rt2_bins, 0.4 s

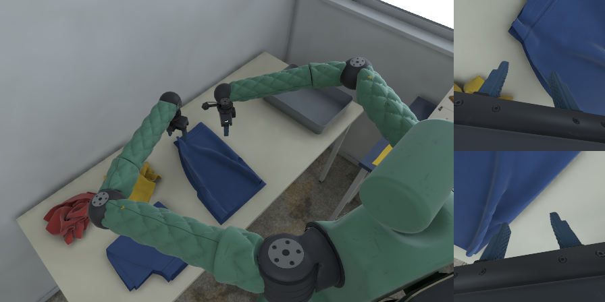R 811 123 142, 0 0 -100, 97 -23 0, 63. L 856 338 131, 0 0 -100, -66 -75 0, 64. Base. Camera -51 439 1219, 55 -21 -81, -36 -93 -1

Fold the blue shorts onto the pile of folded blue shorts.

0 171 147 124 127 128 182 108 137 130 127 128 127 92 117 128 128 128
